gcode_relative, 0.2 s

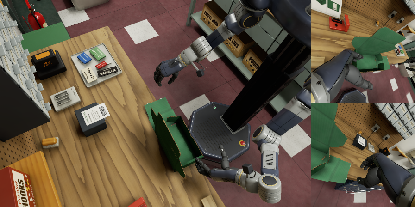R 500 -185 1042, 13 -3 -99, 96 -25 14, 32, tips 15 24 125, 21 70 125, 4 71 126, -13 71 122, -27 73 109. L 523 194 1046, -26 -86 -44, -91 7 40, 94, tips 15 8 124, 21 -100 126, 4 -104 125, -12 -103 121, -27 -98 106. Base. Camera 859 267 1899, -27 -39 -88, -87 50 5

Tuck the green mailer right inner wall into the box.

T1 G91 G1 X0.0 Y0.0 Z0.0 A0.0 B0.0 C0.0 S31.6
T2 G91 G1 X-4.0 Y-3.7 Z0.2 A5.6 B-1.8 C-2.7 S72.2
T2 M100 (thumb) 0.1 -5.1 -0.4
T2 M100 (index) 0.0 3.7 -0.3
T2 M100 (middle) 0.0 6.1 0.0
T2 M100 (ring) 0.0 7.3 0.1
T2 M100 (little) -0.2 7.9 2.5
